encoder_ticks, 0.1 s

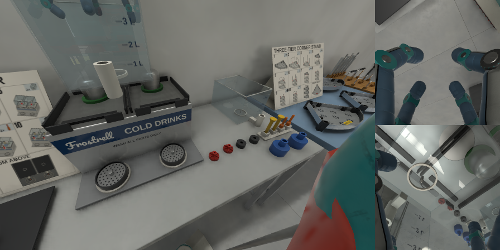R joints 102 38 -85 73 108 -88 158, 531 -116 1112, 1 0 -100, -24 -97 0, 114, tips 0 -59 117, 91 0 112, 0 69 125, -89 0 114. L joints 92 105 -121 135 -99 57 -44, 272 428 943, 1 0 -100, 0 -100 0, 45, tips 0 30 123, 29 0 123, 0 -29 123, -29 0 123. Torso joints 501. Base. Head -38 40. Camera 144 -53 1104, 60 -47 -64, -62 -79 0
3213,2479,1080,2875,3274,1052,3850,114,0,-59,117,91,0,112,0,69,125,-89,0,114,3100,3245,673,3584,920,2694,1542,45,0,30,123,29,0,123,0,-29,123,-29,0,123,501,0,0,2048,1615,2502

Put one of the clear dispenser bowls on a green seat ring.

3225,2374,1088,2735,3272,1030,3816,126,0,-119,65,122,0,58,0,122,58,-121,0,58,3100,3246,673,3584,920,2694,1541,46,0,30,123,30,0,123,0,-30,123,-30,0,123,501,0,0,2048,1615,2503
